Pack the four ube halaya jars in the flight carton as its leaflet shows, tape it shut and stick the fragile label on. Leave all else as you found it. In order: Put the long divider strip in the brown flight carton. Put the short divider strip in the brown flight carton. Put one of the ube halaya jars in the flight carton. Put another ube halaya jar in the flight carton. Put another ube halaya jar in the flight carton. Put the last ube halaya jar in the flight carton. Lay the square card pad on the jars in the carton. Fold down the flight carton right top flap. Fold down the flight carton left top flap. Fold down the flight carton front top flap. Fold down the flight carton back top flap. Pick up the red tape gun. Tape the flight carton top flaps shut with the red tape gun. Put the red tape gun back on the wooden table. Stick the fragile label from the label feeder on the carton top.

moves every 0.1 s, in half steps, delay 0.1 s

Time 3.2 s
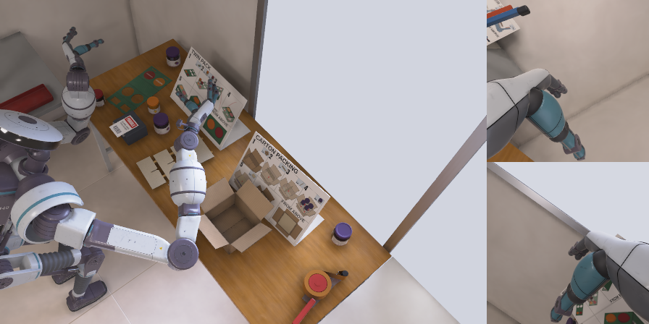C558 R464875575464494593593488535119t521486652i530630654m506630655e458918408 L341863636544502590590498456119t521513652i530370654m506370654e310972587

hold
R500496500e495510504 L500496500e521504481
R500482500e487526513 L500484500e562508444
R499468498e480532521 L499470498e589498418
R499456498502500499500e476524525 L499456496e595482410
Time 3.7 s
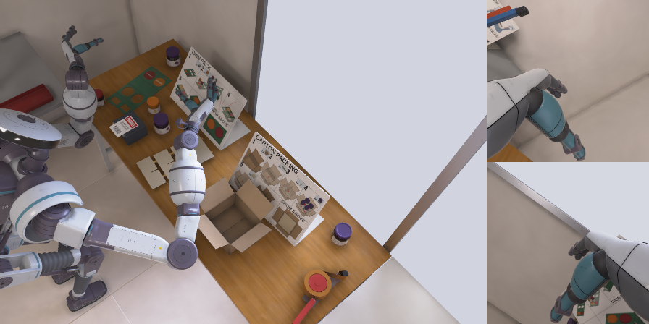C558 R464871575464494593593488535119t521486652i530630654m506630655e456922410 L341859636544502590590498456119t521514652i530370654m506370654e321973578

R499446498e477512526 L499446498e594464415
R500442500e478504528 L500444500e585454424
R500448500e479498526 L500450500501498497500e567452434
R501454502e482494521 L500454500e550454441
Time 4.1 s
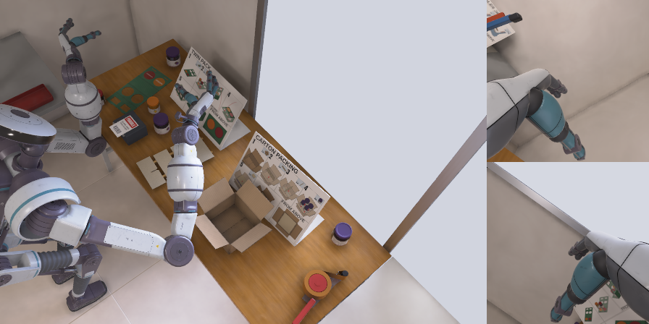C558 R463860575464494593593487535119t521486652i530630654m506630655e452922415 L340849636544502590590498456119t521514652i530370654m506370654e338963563

R503456501e482490521 L504452499e548450447
R504494501e507486496 L508500504500500500500 B500500500
Re515464487
hold
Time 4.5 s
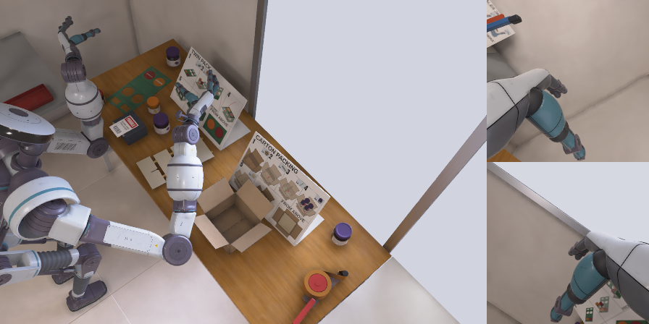C558 R464859574464493593593487535119t521486652i530630654m506630655e451923415 L340848635544501590590497457119t521514652i530370654m506370654e339963563

R502504506 L506508506
hold
L505502509500500500500
hold
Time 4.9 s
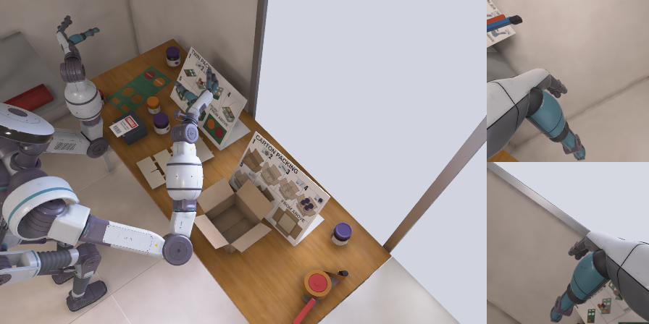C558 R463859574464493593593487535119t521486652i530630654m506630655e451922415 L339847635543500590590497457119t521514652i530370654m506370654e339962563

hold
R506504504497500499500 L506508511499500503500
R503504503500500500500 L503502503500500500500t500497501i500503501m500504500
Lt500493501i500507501m500507500
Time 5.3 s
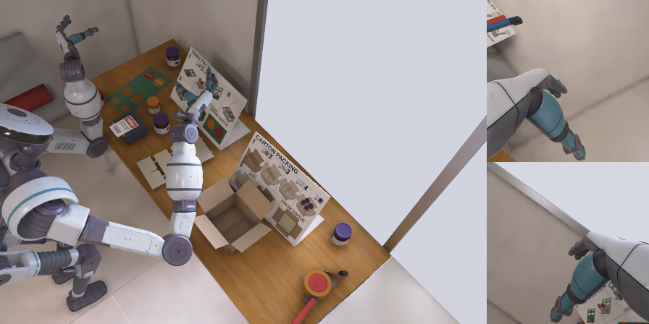C558 R463859574464494593593487535119t521486652i530630654m506630655e451922415 L339847635543500590590497457119t521513652i530371654m506370654e338963563

L506506506t500490501i500510501m500510500
Lt500489500i500511500m500511500
L504504505t500490500i500510500m500511500
Lt500490500i500510500m500511500
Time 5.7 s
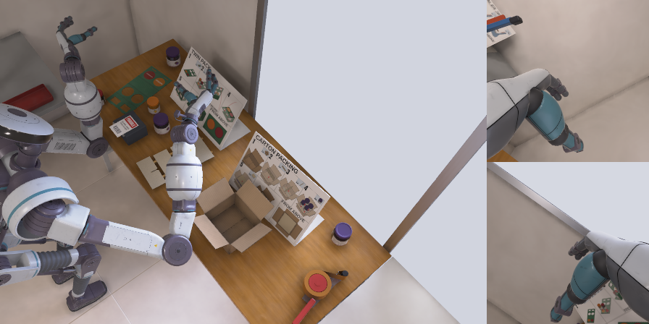C558 R463860574464493593593487535119t521486652i530630654m506630655e451923415 L339847635543500590590497457096t522500653i530384655m506383654e338963563

Lt500494500i500504500m500505500
Lt500494500i500504500m500505500
Lt500499500i500499500m500501500
Lt500491500i500505500m500503500
Lt500499500i500500499m500501500
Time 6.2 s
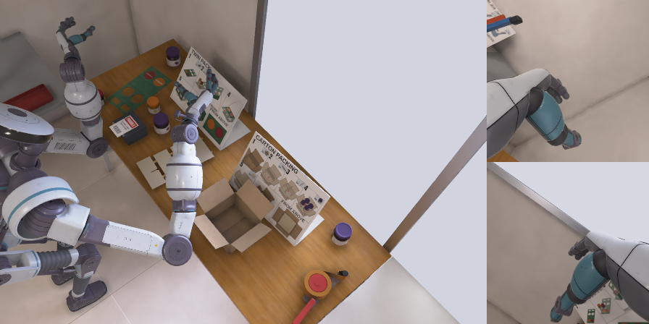C558 R463860574464493593593487535119t521486652i530630654m506630655e451923415 L339847635543500590590497457082t522492653i530390655m506391654e338963563

Lt500498500i500500499 B499499500
Lt500502500i500501500m500501500 B498496500
B496491501
B493486502
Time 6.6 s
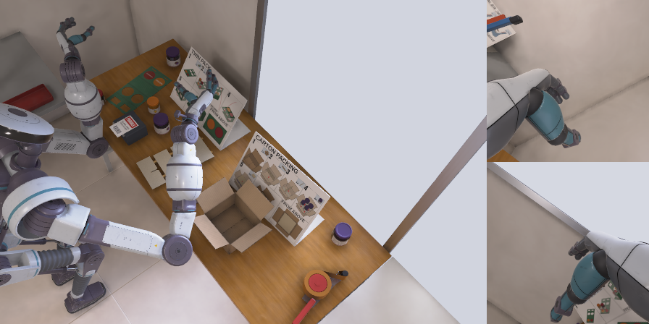C558 R464860574464494593593487535119t521486652i530630654m506630655e452923414 L340848634543500590590497457078t522491653i530392654m506392654e339963561

B490481502
B488477502
L499498496 B486473503
B485470503
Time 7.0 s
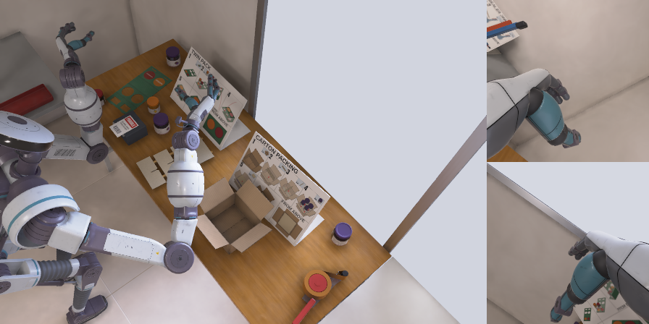C558 R465860564463493593593487536119t521486652i530630654m506630655e454923405 L341848624543500590590497457078t522491653i530393655m506392654e340963551

B484467503
B483465503
B481463504
B481461504
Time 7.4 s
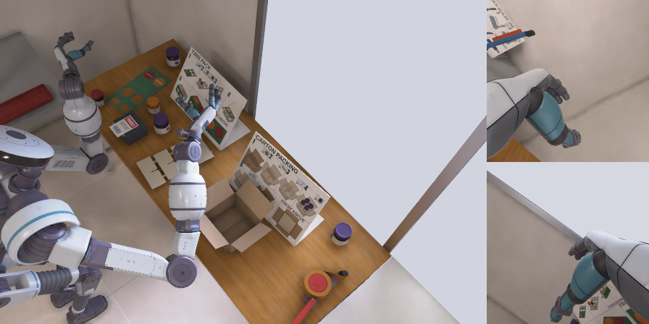C558 R467860550463493592592487536119t521486652i530630654m506630655e457923390 L342848609542500591591497458078t522491653i530393655m506392654e342963536

B481461504
B481461504
B481462503
B482464503
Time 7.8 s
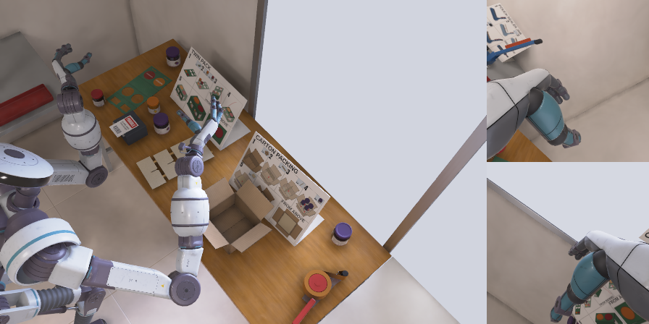C558 R469860534461493592592487537119t521486652i530630654m506630655e461923374 L344848591541500591591497459078t522491653i530393655m506392654e344963518

B483466503
B485469503
B486472503
B488476503
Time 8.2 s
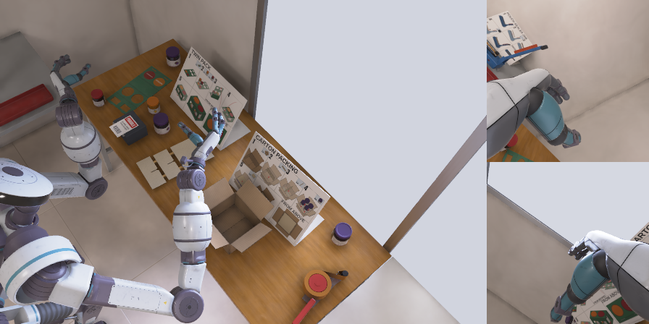C558 R472860520461493592591487538119t521486652i530630654m506630655e465923361 L346847575540500592592497460078t522491653i530393655m506392654e347963504

B490480502
B492484501
B495489501
B497494501
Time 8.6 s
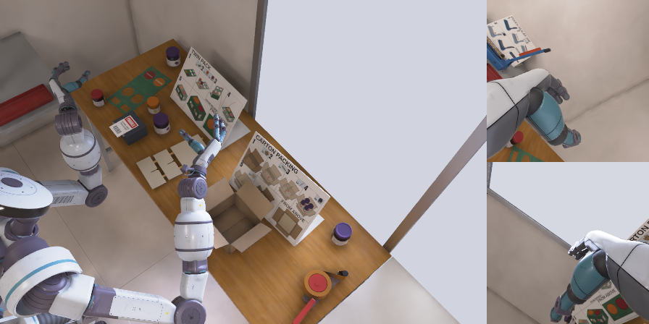C558 R473860514460493592591487539119t521486652i530630654m506630655e467923354 L346847569540500592592497460078t522491653i530393655m506392654e348963497

hold
hold
hold
hold
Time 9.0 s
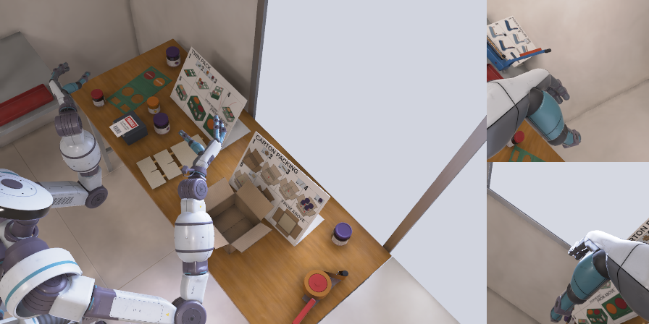C558 R472860514460493591591487539119t521486652i530630654m506630655e467923354 L346848569540500592592497461078t522491653i530393655m506392654e348963496

hold
hold
hold
hold
R500494500e494510508 L500496500e521494481
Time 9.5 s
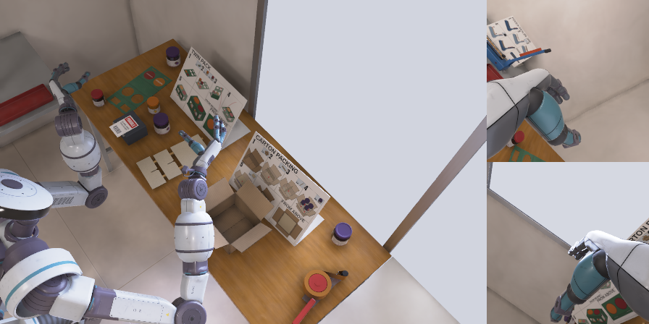C558 R472860514460493592591487539119t521486652i530630654m506630655e467923354 L346848569540500592592497461078t522491653i530393655m506392654e348963496

R500480500e478526524 L499482498e561476442
R499464498e466528538 L499464498e588450415
R499448498502500499500e462520544 L499450496e592428409
R499440498e463510548 L497442499501498497500e588414416
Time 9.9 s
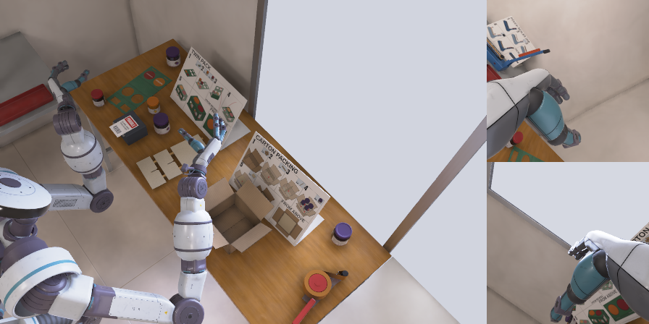C558 R472854514460493591591487539119t521486652i530630654m506630655e461927360 L346842569540500592592497460078t522491653i530393655m506392654e363953482

R498444501e466500543 L498446501e569418429
R499450503e468494538 L500450500e553424436
R501456502e470488531 L500456500e541428440
R500456500e468488531 L502456499e539426439
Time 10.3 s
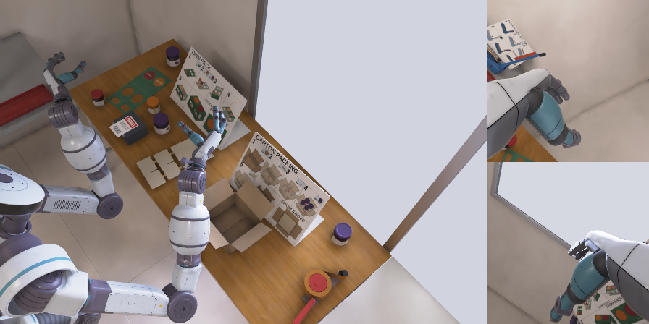C558 R472843514460493591591487539119t521486652i530630654m506630655e455925368 L346831569540500592592496460078t522491653i530393655m506392654e376935469

R500462500500502500500e462490533 L502462499e538426435
R501474502e457496531 L502472499500500500500e524438438
R503494503e461510528 L501492502e506470460
Re475514521 L501502504501500502500e497494484
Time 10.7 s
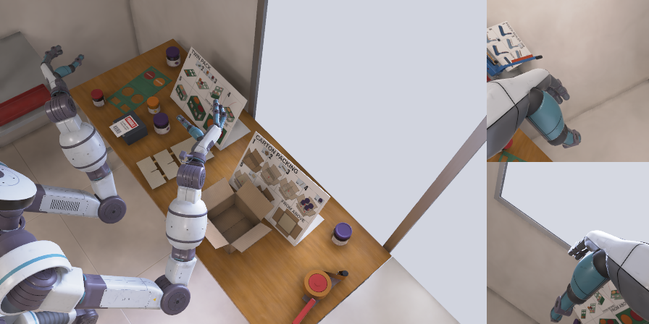C558 R472836513460493591591486539119t521486652i530630654m506630655e447924374 L346823568540500592592496460078t522491653i530393655m506392654e381923458

R501506504498500501500 Le499502498
hold
hold
hold
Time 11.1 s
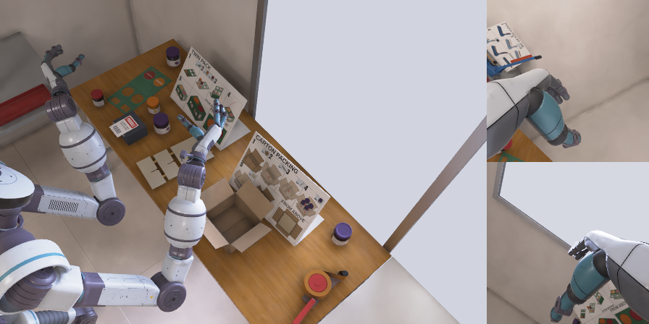C558 R473837514460494591591487539119t521486652i530630654m506630655e446925375 L346824569540500592592497460078t522491653i530393655m506392654e380924457

hold
R500500500 L504496501e497500505
L508492499502502499500e496502512
L513488500502506499500e491506518
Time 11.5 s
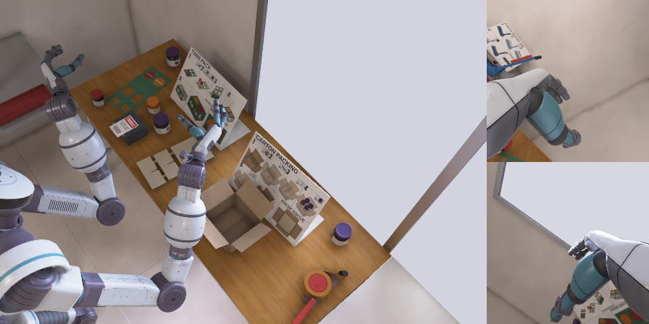C558 R472837514460494592591487539119t521486652i530630654m506630655e446925375 L347824569540500592592497460078t522491653i530393655m506392654e380924458

L516484499504508499500e488508523
L520478498506510500500e484508528
L527478498506512500500e481512533
L532474496507514502500e478512541
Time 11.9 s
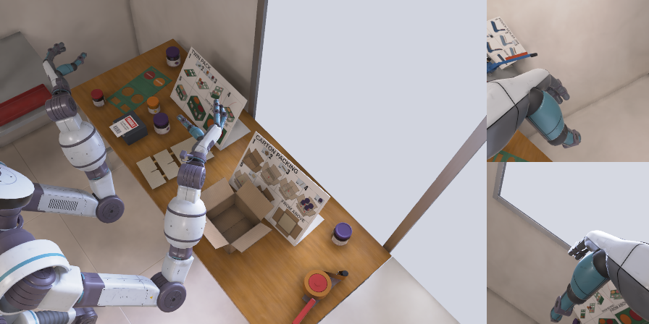C558 R472837514460494592591487539119t521486652i530630654m506630655e446925375 L351820568545497589589498455078t522491653i530393655m506392654e377926464

L538472494508516504500e473514545
L544472492508518504500e468514550
L549472488508520506500e465514554
L556476486507522508500e460516559
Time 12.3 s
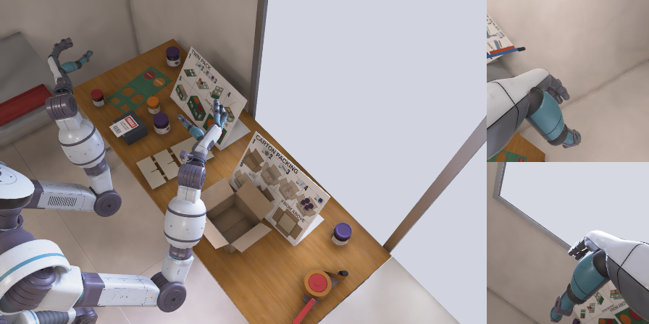C558 R473837514460494591591487539119t521486652i530630654m506630655e446925375 L360814567555493583584503445078t522491653i530393655m506392654e371929474

L561480482506524511500e455514563
L567484478506526513500e450512565
L570492475505528515500e446512566
L574500474504530518500e441510570
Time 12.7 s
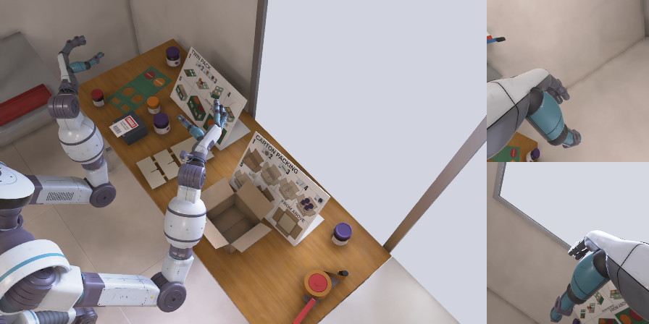C558 R473837514460494592591487539119t521486652i530630654m506630655e446925375 L374810562568494573573512433078t522491653i530393655m506392654e362932486

L577510471503530522500e437506571
L578520468500528525500e434504570
L577534466499528530500e431502571
L575544465498528532500e428498570
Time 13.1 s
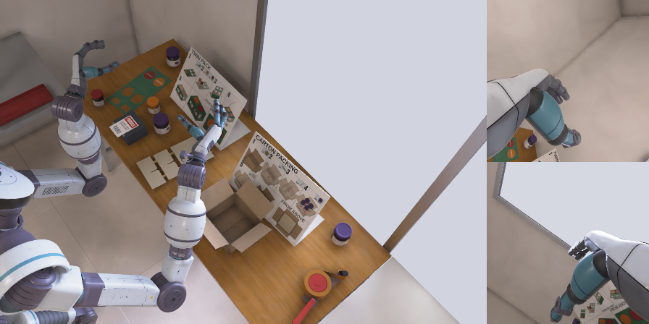C558 R473837514460494592591487539119t521486652i530630654m506630655e446925375 L392814554582508557554525419078t522491653i530393655m506392654e349933500

L570560464497528535500i500499500e426496568
L565568466495526537500e423492567
L558582466495526542500e422488563
L556588465496526546500e423482561
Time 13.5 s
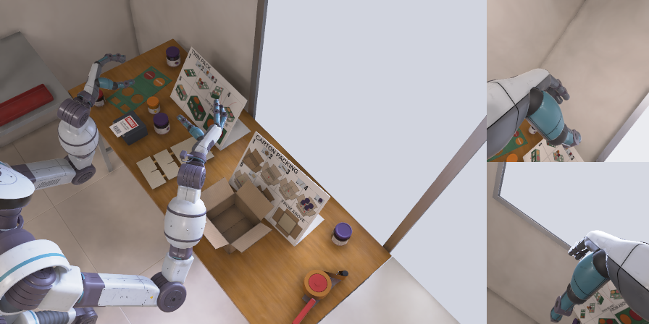C558 R473837514460494592591487539119t521486652i530630654m506630655e446925375 L405827547586527544534533412078t522491653i530393655m506392654e333932514

L553598464497526549500e424480558
L550604465500528552500e428476555
L547612464502530556500e431472552
L544618460504534558500e434468549
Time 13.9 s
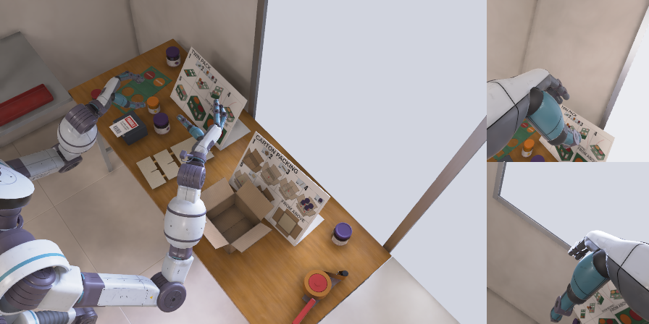C558 R472837514460494592591487539119t521486652i530630654m506630655e446925375 L417852538575560528501541409078t522491653i530393655m506392654e318927525

L537620458504538558500e435466546
L529624461504540558500e438466543
L521624462505542555500e443464540
L511626463503542554500e447466536
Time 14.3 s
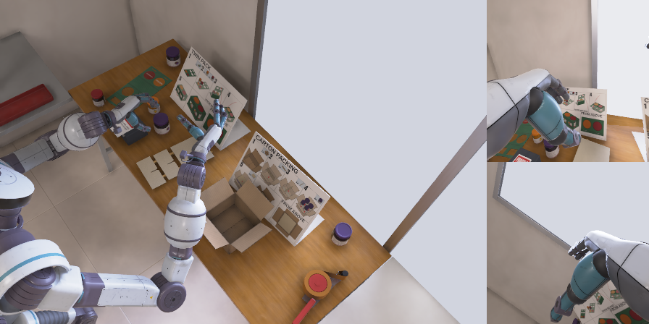C558 R472837514460494592591487539119t521486652i530630654m506630655e446925375 L423875530554583517466539415078t522491653i530393655m506392654e306920534

L500620468502542550500e449468531
L489608474500538544500e452470526
L482600476496534539500e457472523
L477588480494528533500e462474519
